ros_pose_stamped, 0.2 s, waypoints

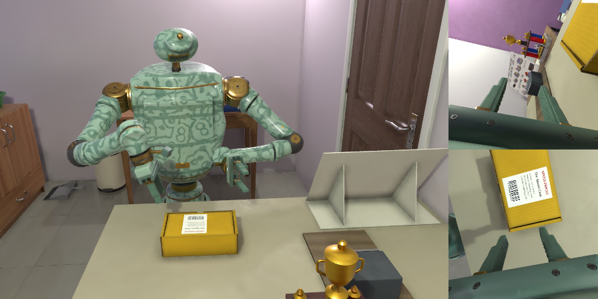R 530 -76 946, 4 31 -95, 100 -10 0, 55. L 478 205 944, 98 20 0, 0 0 -100, 55. Base. Camera 1552 5 1490, -92 11 -37, 13 99 -2
right_pose: {position: {x: 0.5297, y: -0.0763, z: 0.9461}, orientation: {x: -0.732, y: -0.663, z: -0.117, w: 0.103}}
right_gripper: {position: 0.0547}
left_pose: {position: {x: 0.4782, y: 0.2052, z: 0.9440}, orientation: {x: -0.548, y: 0.448, z: -0.444, w: 0.549}}
left_gripper: {position: 0.0550}
base: {forward: 0.0000, left: 0.0000, turn_left: 0.000}

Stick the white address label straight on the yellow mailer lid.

finished: true
